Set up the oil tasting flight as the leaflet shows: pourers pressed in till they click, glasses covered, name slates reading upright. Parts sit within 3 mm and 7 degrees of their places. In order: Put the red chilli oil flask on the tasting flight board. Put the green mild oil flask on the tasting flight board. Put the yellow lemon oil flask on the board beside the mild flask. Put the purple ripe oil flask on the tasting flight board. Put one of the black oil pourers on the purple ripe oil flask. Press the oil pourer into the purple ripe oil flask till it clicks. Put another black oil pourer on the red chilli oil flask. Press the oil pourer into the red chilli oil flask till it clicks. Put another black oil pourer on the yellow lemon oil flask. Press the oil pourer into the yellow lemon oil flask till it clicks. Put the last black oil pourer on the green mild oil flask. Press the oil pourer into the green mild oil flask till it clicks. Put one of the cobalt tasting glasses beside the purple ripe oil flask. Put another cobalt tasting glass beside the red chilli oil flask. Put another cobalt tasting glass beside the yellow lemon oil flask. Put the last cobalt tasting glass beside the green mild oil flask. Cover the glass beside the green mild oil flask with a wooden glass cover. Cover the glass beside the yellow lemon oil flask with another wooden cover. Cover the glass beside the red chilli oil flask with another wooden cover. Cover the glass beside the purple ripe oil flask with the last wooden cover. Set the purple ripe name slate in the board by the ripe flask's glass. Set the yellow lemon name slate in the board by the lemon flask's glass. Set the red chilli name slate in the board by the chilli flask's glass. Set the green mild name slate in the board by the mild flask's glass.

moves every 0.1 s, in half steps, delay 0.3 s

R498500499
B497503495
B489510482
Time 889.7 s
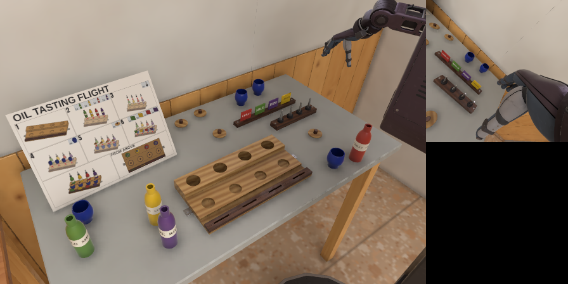C542 R606623495500600500440500580081t513490603i518589604m503590605r489590602l476588586e678582442

B479520465
B470529450
R501490483 B464535440
B460539433
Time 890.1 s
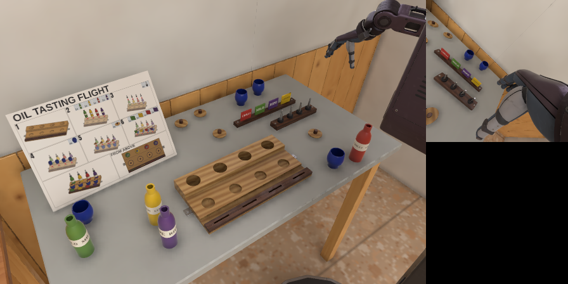C542 R611624493500600499442501582081t513490603i518589604m503590605r489590602l476588586e680582438

B460540432
B462538436
B468532446
B476523460
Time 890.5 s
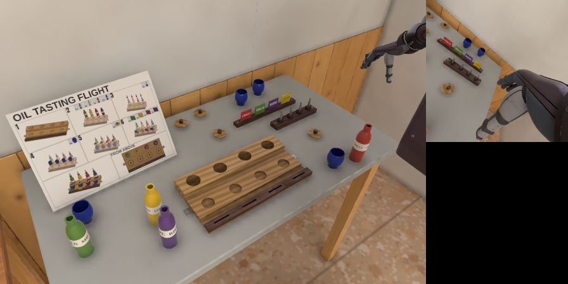C542 R633623467500600500458500591081t513490603i518589604m503590605r489590602l476588586e691582405

B486514476
hold
hold
hold
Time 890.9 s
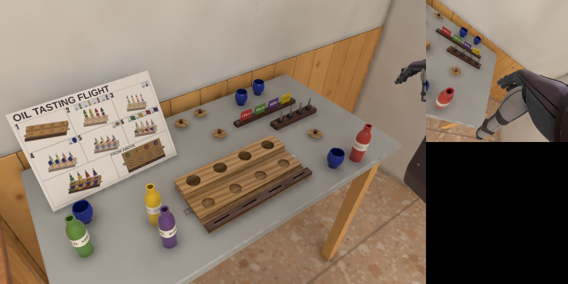C542 R647623444500600500471500596081t513490603i518589604m503590605r489590602l476588586e695582372

hold
hold
hold
hold
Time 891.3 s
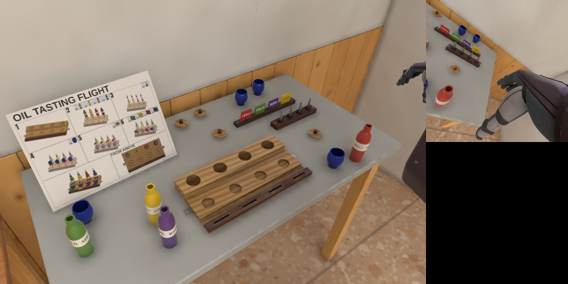C542 R647624445500600500472500596081t513490603i518589604m503590605r489590602l476588586e695582369

hold
hold
R498504499
R497512497e500514500
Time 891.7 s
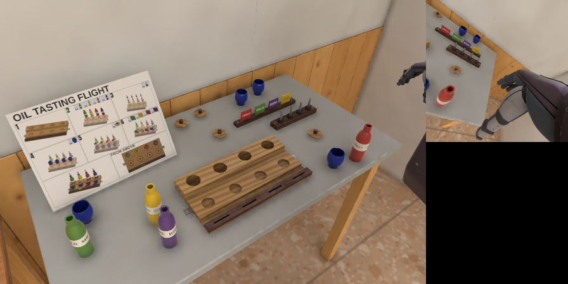C542 R647623444500600500472500596081t513490603i518589604m503590605r489590602l476588586e695582369

R497524497e500526500
R498536499e500536500
R498546499e501540498
R498554499e501546498
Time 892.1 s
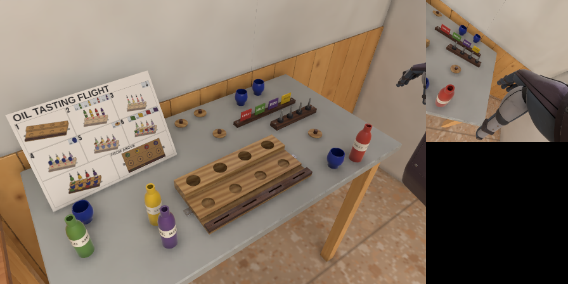C542 R647625444500600500472500596081t513490603i518589604m503590605r489590602l476588586e695583369

R496550499e501548498
R498544499e500546500
R496542499e500544500
R498544499e501544498
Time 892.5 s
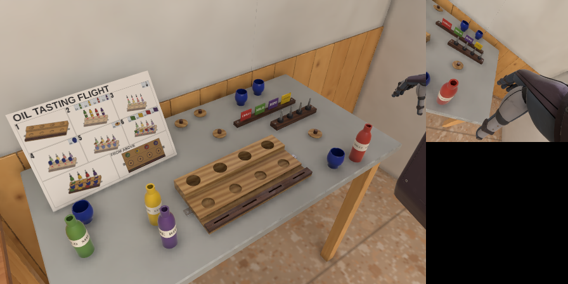C542 R647635444500600500472500596081t513490603i518589604m503590605r489590602l476588586e695592369

R498542499e501542498
R498538499e503540499
R496544499e502542501
R496546499e500546500
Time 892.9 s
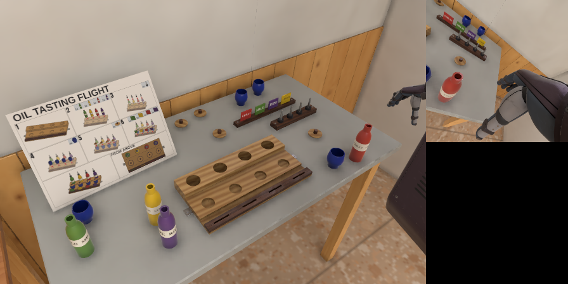C542 R647644445500600500472500596081t513490603i518589604m503590605r489590602l476588586e695601369

R498542499e501544498
R498540499e501542498
R499542497e501542498
R499542497e501542498
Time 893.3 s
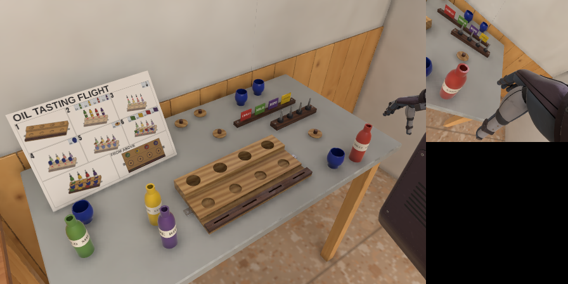C542 R647653445500600500472500596081t513490603i518589604m503590605r489590602l476588586e695610369

R498540499e502540501
R498542499e502542501
R498546499e500546500
R498544499e501544498
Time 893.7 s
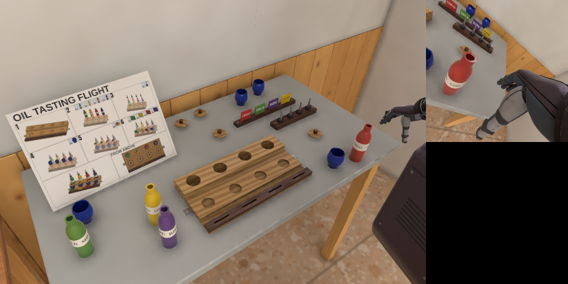C542 R647662444500600500472500596081t513490603i518589604m503590605r489590602l476588586e695619369

R498538499e500538500
R498528499e502534501
R498518499e502526501
R498508499
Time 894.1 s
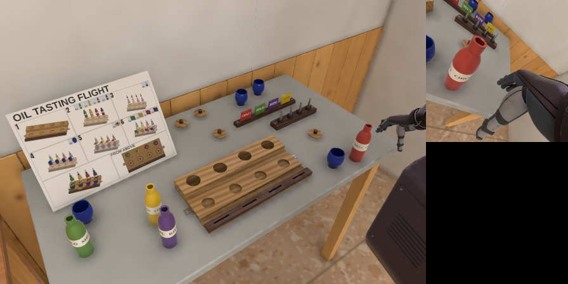C542 R647671445500600500472500596081t513490603i518589604m503590605r489590602l476588586e695628369

hold
hold
hold
R498494499t500501500i500499500m500499500r500499500l500499500
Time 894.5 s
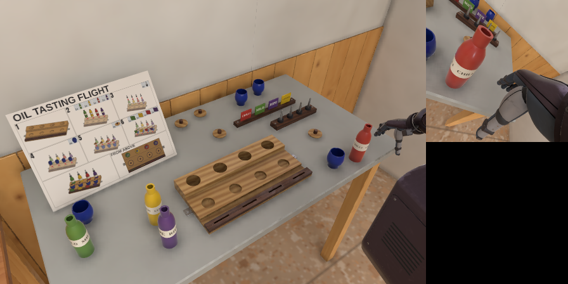C542 R647674445500600500472500596081t513490603i518589604m503590605r489590602l476588586e695633369

R492466499t500512501i500488501m500488500r500488500l500491504
R484434498t500511501i500486501
R469416497t500507501i500494501m500488500r500489500l500493504e495478526
R455414496t500505500i500496500m500495500l501496502e488472538
R440424495t500505500m500499500r500497500e481472546
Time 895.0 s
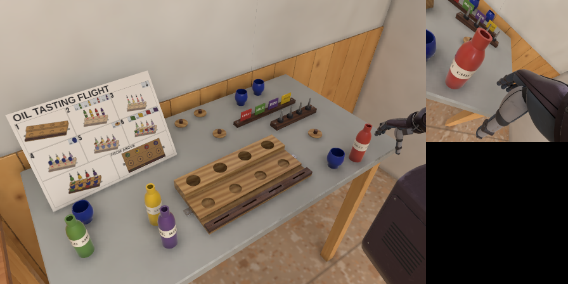C542 R647672445500600500472500596080t513493604i518585605m503587605r489587602l476585587e695632370

R431432496t501519500i500490500m500498500e473476552
R427450497t500506500i500499500e468476552
R429466496500500500500t500497500m500499500e470466549
R450492497e483470530
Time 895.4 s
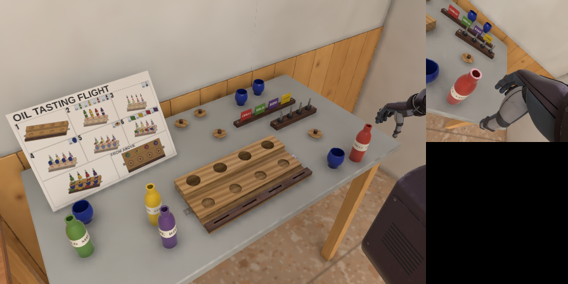C542 R638655444500600500472500596060t513503605i518575606m503576605r490576602l477578591e693627377

R472512496e493480512
R488514498
hold
hold
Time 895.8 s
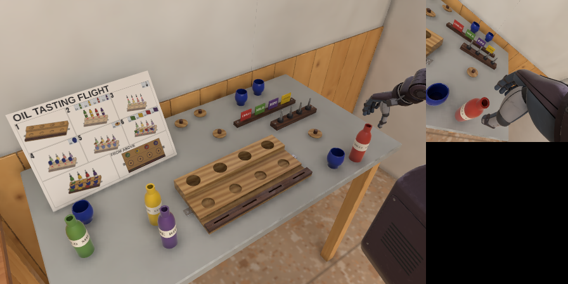C542 R625648444501600500472500596055t513506605i518574606m503575605r490575602l477577591e687622386

hold
hold
hold
R497500497
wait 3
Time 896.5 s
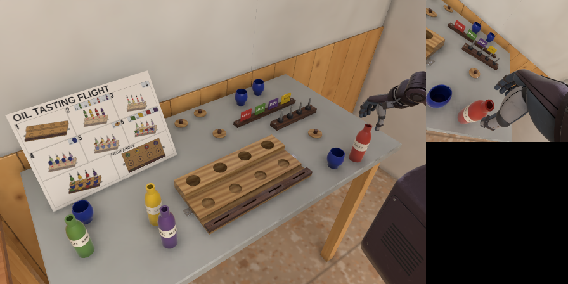C542 R624650444500600500472500596058t513504605i518574606m503575605r490575602l477577591e687621387

R498524499e506498494
R499548497e505500493
R501564498e509508488
R501566498
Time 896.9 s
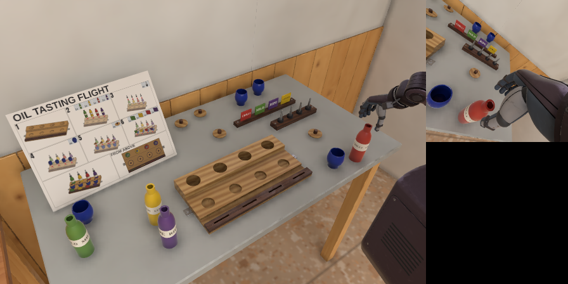C542 R624650443500600500472500596058t513504605i518574606m503575605r490575602l477577591e687621387

R498556499
R498542499
R499522497
R499508497
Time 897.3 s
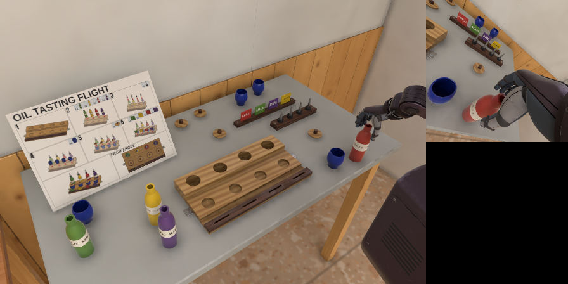C542 R624662443500600500472500596058t513504605i518574606m503575605r490575602l477577591e688623385

hold
hold
Rt500510500i500490500m500488500r500488500l500487501
hold
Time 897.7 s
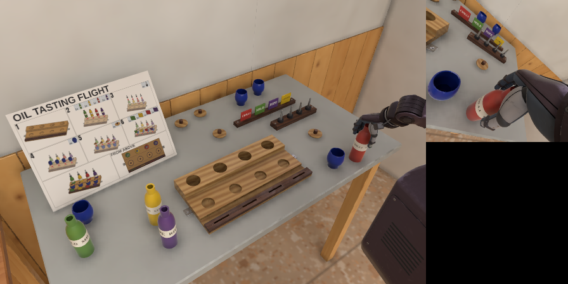C542 R624667443500600500472500596058t513504605i518574606m503575605r490575602l477577591e688625385

Rt500510500i500490500m500489500r500490500l500495500
Rt500503500m500499500r500496500l500497500
Rt500506499i500496499m500498499r500495500l500495500
Rt502523495i500488497m500493498
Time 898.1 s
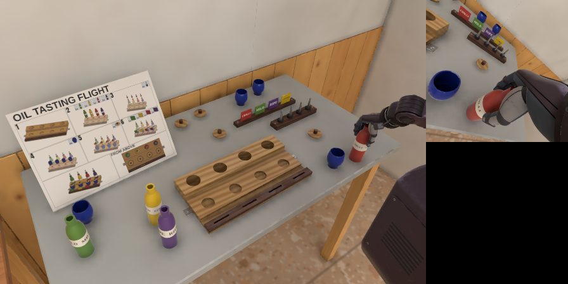C542 R624667443500600500472500596041t513512605i518566606m503565606r490565602l477565592e688625385

Rt503536488i499481495m500489497
Rt502528492i499485496m500491497
R498486499i499483496m501488497r500497500l500497500
R498462499t501523494i500484497
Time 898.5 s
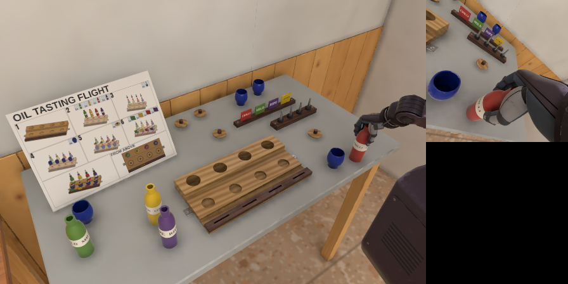C542 R624667443500600500472500596037t513514605i518563605m503565605r490560602l477561592e688625385

R492434497t501521495i500486498m501489498
R486410497t500517496i499488498m500492498r500497499e494466517
R465404496t500515497i499490498e482454532
R438414495t500512498i499492499m500494499r500499499e464452546
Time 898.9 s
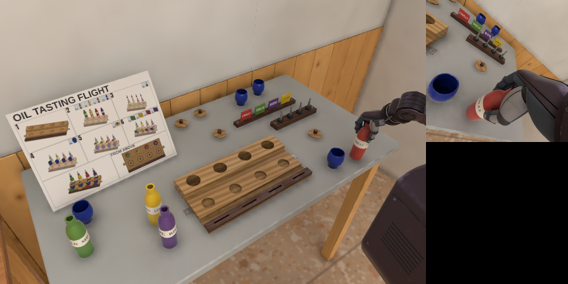C542 R624663443500600500472500596036t513515605i518563605m503564605r489558603l477559592e688624385

R414436492t500510499i499493499e445448557
R396458492t500509499i499494499r500501500e433440561
R390476492e423438559
R388486491i500495499m501496499r501500500
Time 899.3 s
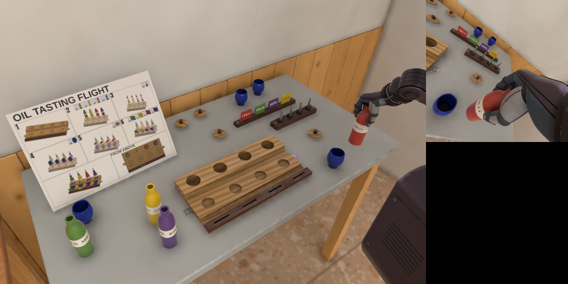C542 R616646443500600500472500596037t513513605i518563606m503564606r489557602l477558592e684616391

R388492491
R387498489r500499500e401436538
R387500489t500512498i500494499m500495499e396418528
R389500489t500513498e393424519
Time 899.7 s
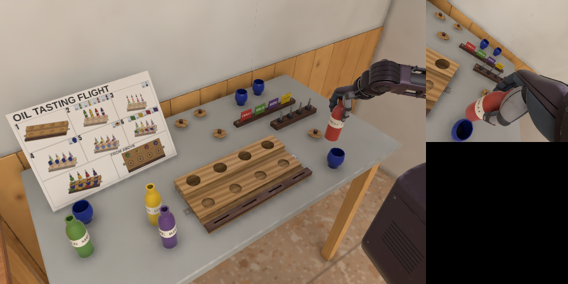C542 R594642442500600500472501596038t513512605i518563606m503563606r490558602l477558592e669605403

R389504489t500514498i499493499e387446512
R388506491m501494499r500499500e389468507
R389508489m501494498e392494503
R389510489e387510500
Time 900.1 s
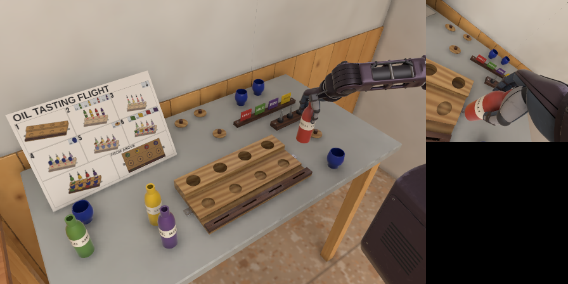C542 R571642440501600500472501596038t513513605i518563606m503564606r489557602l477558592e648592410

R389514489t500512498e392518493
R389518489e390524486
R397526490r500499500e401530481
R412538491t500514498e411544481
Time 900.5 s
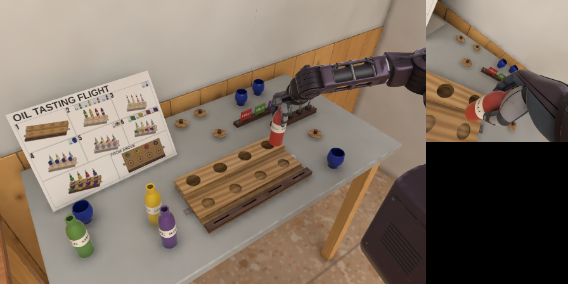C542 R548645439501600500472501596038t513513605i518563606m504564606r489557602l477558592e625589411

R439546493t500515498e437552486
R470548495502502501500r500498500e469550493
R492536497
Rt500514498
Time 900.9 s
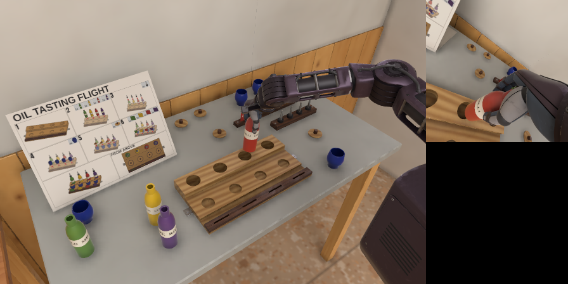C542 R529651438501600499472501596038t513513605i518562606m504563606r489557602l477558592e604595407

hold
Rt500512498i500494499
Rm500495499r500499499
Rt499511498
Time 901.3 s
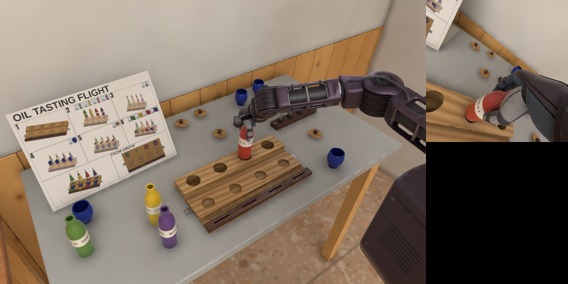C542 R526657438500600500473500596038t513513605i518562606m504564606r489556602l477558592e600602406

hold
Rt500513498
R501498496t500515498i499493499m500494499
Rt501516497m500494498
hold
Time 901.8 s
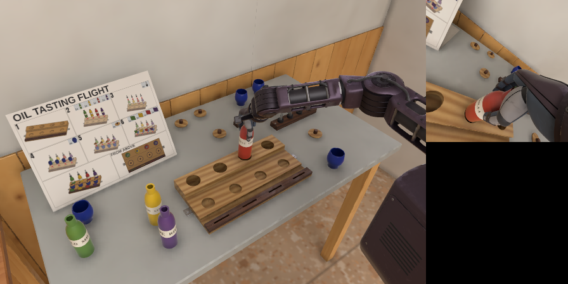C542 R526657438500600500473500596038t512512605i518562606m503564606r489556602l477558592e600602407

Rt500514498r501499500
hold
R501498498
R501506498t500513498
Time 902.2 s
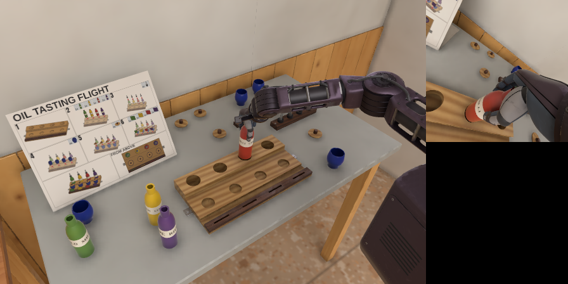C542 R527657438500600500473500596037t513513604i517563606m503564606r489556602l477558592e600602407

R500514500
R500522500
R501526498e499528502
R499528497e504532499
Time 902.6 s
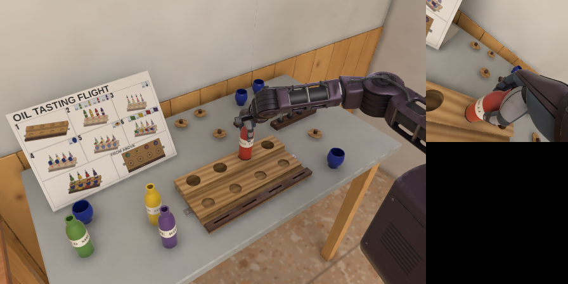C542 R527658438500600500473500596038t513513605i517563606m503563605r490557602l477558592e600602407

R501526498e500530500
R499514497
hold
hold
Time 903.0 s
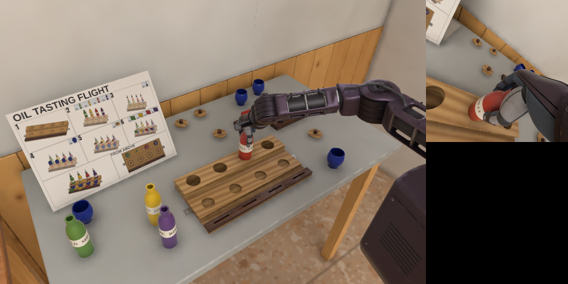C542 R527664438500600500473500596038t513513605i517563606m503563605r490557602l477558592e600607407

hold
R501500498t500506499i500497499m500497499r500499500
R501498498t499500500i500499500m500499500r500499500
R501490498t500498500i500502500m500502500r500502500l500502500
R501480498t500496500i500504500m500505500r500505500l500505500
R499466497t500491500i500512500m500511500r500514500l500514500
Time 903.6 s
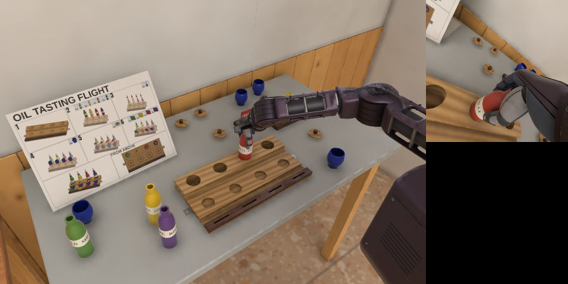C542 R527665438500600500473500596038t513512604i518563606m503564605r490556602l477558592e600609407

R499454497i500512500r500513501l500516499
R497434497500496500500t500496500i500508500r500513500l500512499e499438497
R495422496500492500500i500502500e499428496
R479432492500482500500m501500500e496458494
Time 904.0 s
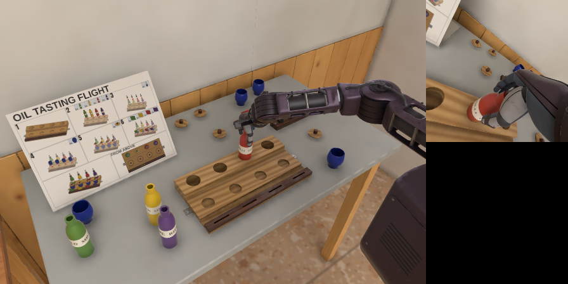C542 R527661438500600500473500596053t513506605i518571606m503571606r490565602l477568592e601607407

R464456489498472499500e488496493
R450476486500466500500e474510490
R448486485500468500500
R465492490500480500500
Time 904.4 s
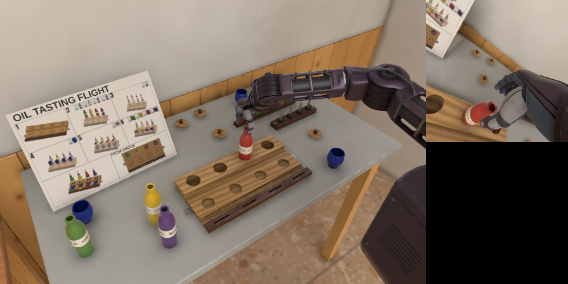C542 R524647437500600500464500593059t513504605i518575606m503575606r490575602l477576591e600597406

hold
hold
R501498498
hold
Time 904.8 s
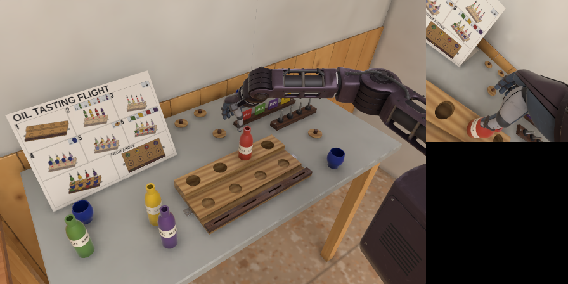C542 R516645435501600500448501585059t513504605i518575606m504575606r490575602l477576591e595598404

B500502503
B502507513
B503515527
B504524542
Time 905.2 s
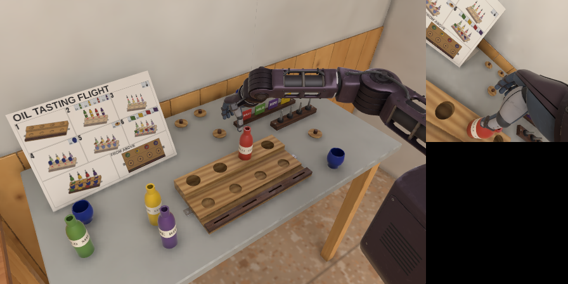C542 R516645435500600500448500585059t513504605i518575606m504575606r490575602l477576591e595598404

B505531554
B506536563
B506540570
B506543575
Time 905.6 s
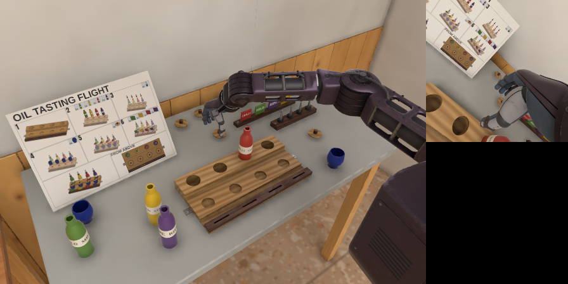C542 R497644427500600500440500580059t513504605i518575606m504575606r490575602l477576591e582598403

B506542575
B505541574
B505538568
B505534560
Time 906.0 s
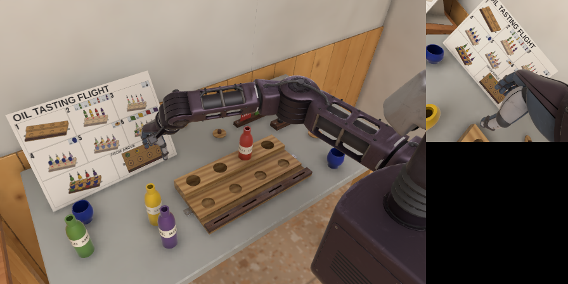C542 R457645400500600500425500566059t513504605i518575606m504575606r490575602l477576591e548598395

B505528550
R503500500 B504520536
B502512522
hold
